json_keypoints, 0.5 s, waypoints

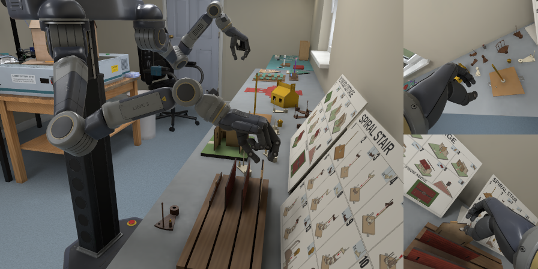R 666 -200 132, 37 7 -93, 91 18 37, 18, tips 15 30 124, 24 63 125, 7 64 126, -10 40 66, -22 39 60. L 359 521 281, 2 -1 -100, -87 -49 -1, 18, tips 15 -30 125, 23 -63 125, 6 -63 125, -10 -40 66, -21 -39 60. Base. Camera 817 -878 438, -40 85 -35, 91 42 0
{"right": {"points": [621.6, -208.4, 243.5, 648.3, -203.2, 125.0, 683.0, -196.4, 139.3], "thumb": [15.2, 30.2, 124.0], "index": [23.7, 63.0, 125.4], "middle": [6.6, 63.7, 125.8], "ring": [-10.3, 39.8, 66.4], "little": [-21.6, 38.5, 59.7]}, "left": {"points": [356.4, 522.1, 401.4, 342.5, 511.9, 281.1, 375.2, 530.4, 281.7], "thumb": [14.6, -30.4, 124.6], "index": [23.3, -63.0, 125.1], "middle": [6.4, -62.9, 125.0], "ring": [-9.9, -40.4, 66.0], "little": [-21.3, -39.0, 59.6]}, "base": [0.0, 0.0, 0.000]}

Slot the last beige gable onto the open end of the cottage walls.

{"right": {"points": [621.6, -208.4, 226.3, 648.1, -203.3, 107.8, 683.0, -196.5, 122.2], "thumb": [15.2, 30.3, 124.0], "index": [23.7, 63.1, 125.3], "middle": [6.6, 63.8, 125.7], "ring": [-10.4, 39.8, 66.4], "little": [-21.2, 38.7, 59.0]}, "left": {"points": [356.3, 522.0, 401.4, 342.4, 511.7, 281.1, 375.2, 530.3, 281.7], "thumb": [14.7, -30.1, 124.7], "index": [23.3, -63.2, 125.2], "middle": [6.4, -63.1, 125.1], "ring": [-9.9, -40.4, 66.1], "little": [-21.0, -39.0, 59.7]}}
